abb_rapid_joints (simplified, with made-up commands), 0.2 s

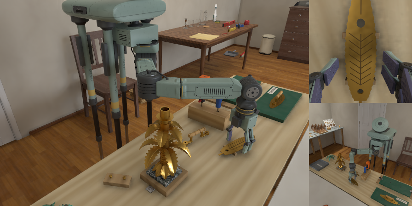R joints 50 94 -89 88 -86 91 -37, 790 -57 786, 0 1 -100, 97 -26 0, 76. Torso joints 577. Base. Camera 1016 -814 1367, -59 65 -48, 75 67 -1
MoveAbsJ [49.8,94.1,-89.0,87.7,-85.6,91.1,-36.9], v10, fine, tool0;
g_MoveTo 76.0;
Set_torso [577.4];
Set_base [0.0,0.0,0.0];

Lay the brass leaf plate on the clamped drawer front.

g_MoveTo 44.0;
